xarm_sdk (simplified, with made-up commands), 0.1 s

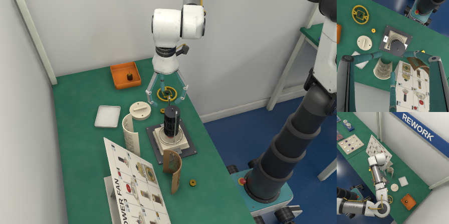R 508 -177 274, -1 0 -100, 10 100 0, 71, tips 0 -42 199, 36 21 199, -36 21 199. Base. Camera 701 428 979, -20 -60 -78, -96 29 3
arm.set_servo_cartesian([508.3, -177.4, 274.2, 179.8, -0.4, 174.4])
arm.set_gripper_position(347)
arm.move_thumb(0.0, -42.4, 198.7)
arm.move_index(36.1, 21.0, 199.1)
arm.move_middle(-36.5, 21.2, 199.2)
base.move(0.0, 0.0, 0.0)

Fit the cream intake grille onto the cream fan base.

arm.set_servo_cartesian([555.3, -179.8, 264.9, 179.8, 0.1, 203.8])
arm.set_gripper_position(350)
arm.move_thumb(0.0, -42.6, 198.8)
arm.move_index(36.4, 21.2, 199.2)
arm.move_middle(-36.8, 21.3, 199.2)
base.move(-0.1, 0.1, 0.0)
